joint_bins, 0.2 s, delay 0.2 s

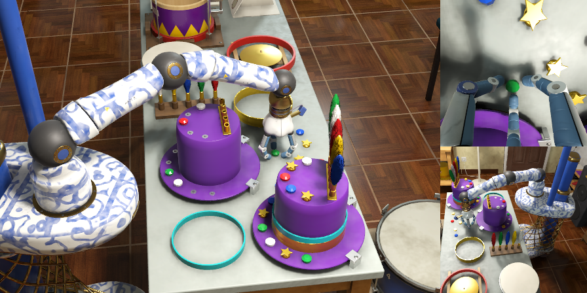R joints -49 72 -31 49 36 68 96, 552 387 15, -5 3 -100, 29 -96 -4, 36, tips 0 -27 146, 22 13 146, -23 13 147. Torso joints 497. Base. Camera 684 -1091 1260, -15 76 -64, 98 18 -2

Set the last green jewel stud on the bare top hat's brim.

128 128 128 128 128 128 128 33 128 135 129 121 124 128 134 125 128 128 128 128 128
